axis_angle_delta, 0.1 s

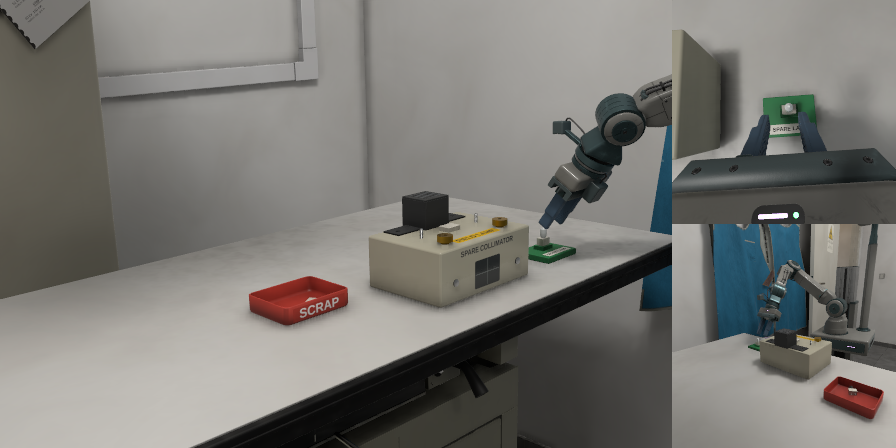R 549 -209 76, 54 -7 -84, -13 -99 0, 36. Camera -75 1117 431, 64 -73 -24, -76 -65 -4

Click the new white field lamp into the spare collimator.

position: -0.1 -0.3 -0.2; rotation: -0.20 0.09 -0.98 0.3
